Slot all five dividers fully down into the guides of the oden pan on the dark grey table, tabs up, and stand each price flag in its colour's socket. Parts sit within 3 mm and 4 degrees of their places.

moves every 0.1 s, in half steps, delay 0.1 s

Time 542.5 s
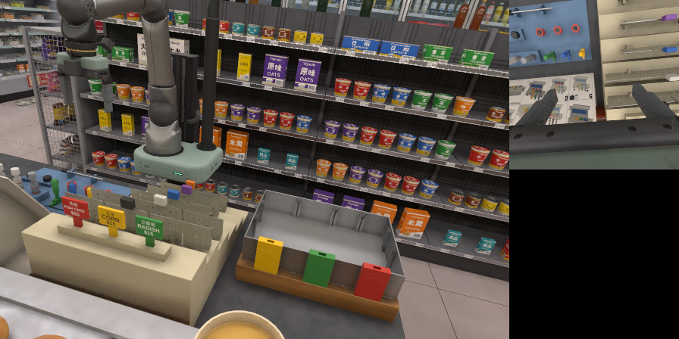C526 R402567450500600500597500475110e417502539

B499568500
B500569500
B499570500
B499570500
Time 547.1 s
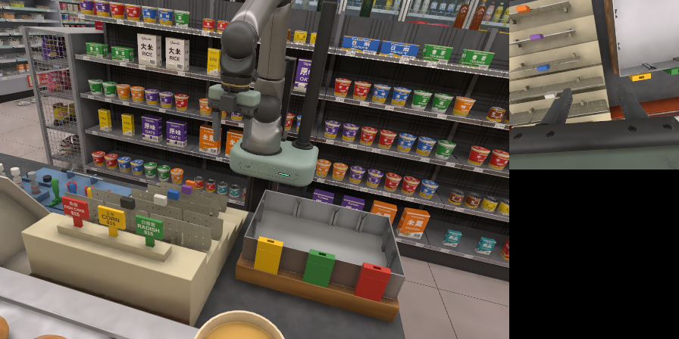C526 R493573428500600500593500464050e516480509

R467530512500536500500
R471528509500536500500
R473526509500536500500
R473526509500536500500
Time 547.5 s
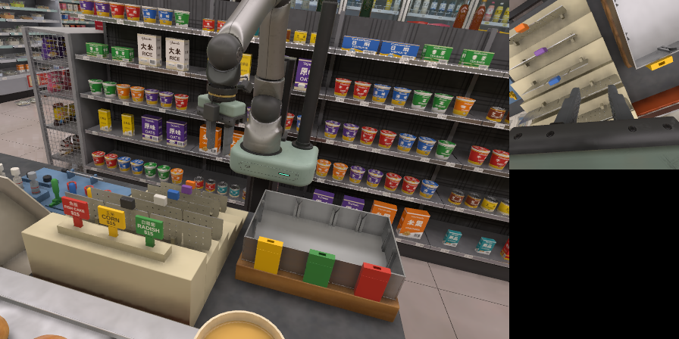C526 R486579430500600500580500440040e515480507

R471528509500534500500
R471528509500534500500
R471526509500536500500
R473526509500536502500
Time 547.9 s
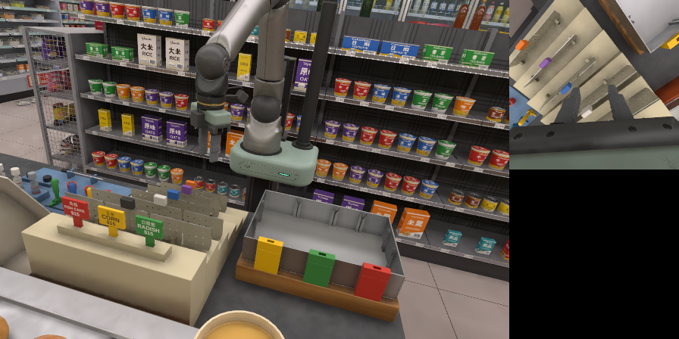C526 R480586433500600500561500421040e513481504

R473528511500536502500
R473528509500534500500
R471526509500534500500
R471526509500536500500
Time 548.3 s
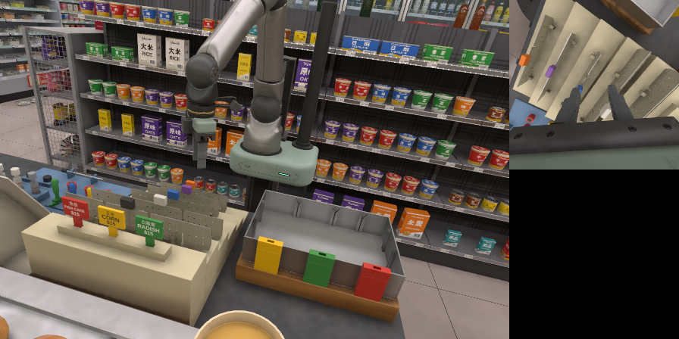C526 R474592435500600500537500407040e511482500

R471526509500536500500
R471528509500534500500
R473528509500534500500
R473528511500536500500
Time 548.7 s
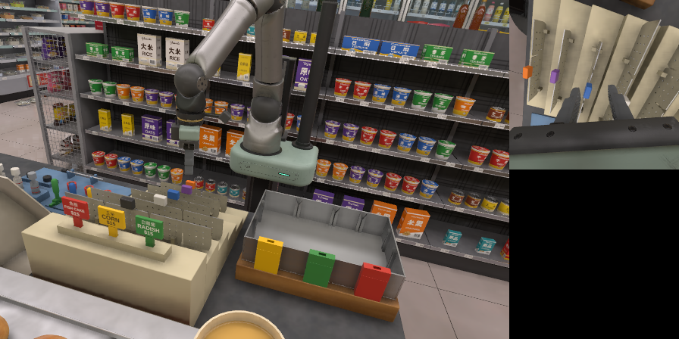C526 R467598437500600500511500401040e509484496

R471530511500536500500
R467536510500534500500
R465540512500532502500
R471540509500522502500
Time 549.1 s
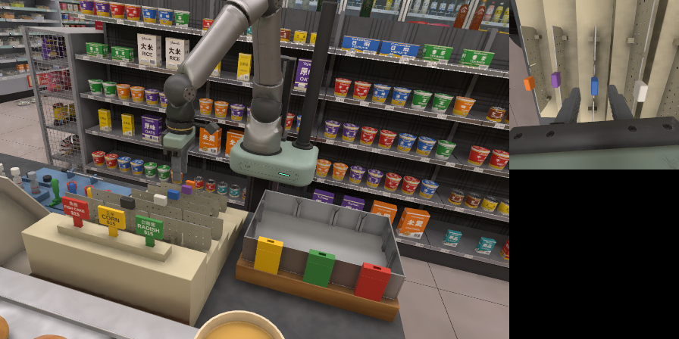C526 R461605439500600500484501401040e506487491

R481534508500510500500
R490526503498504500500
R496516500
R500510500
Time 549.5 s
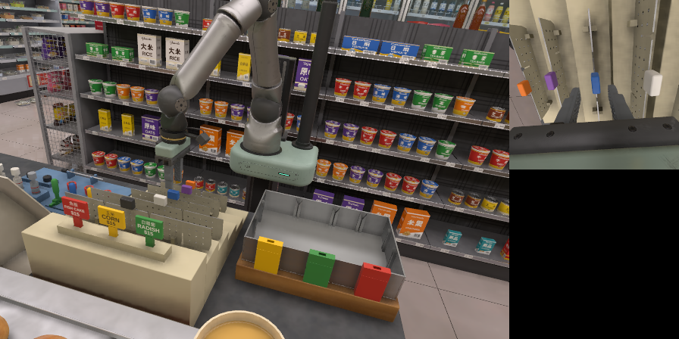C526 R457612440500600500476500403040e503490486

R500506500
hold
hold
R500520500
